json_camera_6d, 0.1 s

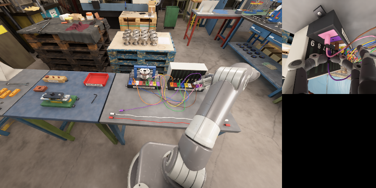R 507 -120 839, -61 1 79, -62 61 -49, 7, tips 0 -16 158, 30 95 176, 0 14 160, -30 103 174. Base. Camera 677, 0 -63 -77
{"arm": {"position": [0.507, -0.120, 0.839], "rotation": [0.489, 0.792, 0.366, -0.623, 0.611, -0.489], "gripper": 0.007, "thumb": [0.000, -0.016, 0.158], "index": [0.030, 0.095, 0.176], "middle": [0.000, 0.014, 0.160], "ring": [-0.030, 0.103, 0.174]}, "base": [0.000, 0.000, 0.000]}

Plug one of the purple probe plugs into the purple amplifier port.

{"arm": {"position": [0.507, -0.107, 0.840], "rotation": [0.536, 0.737, 0.411, -0.508, 0.671, -0.540], "gripper": 0.000, "thumb": [0.000, 0.006, 0.142], "index": [0.030, 0.095, 0.176], "middle": [0.000, -0.021, 0.133], "ring": [-0.030, 0.108, 0.171]}, "base": [0.000, 0.000, 0.000]}
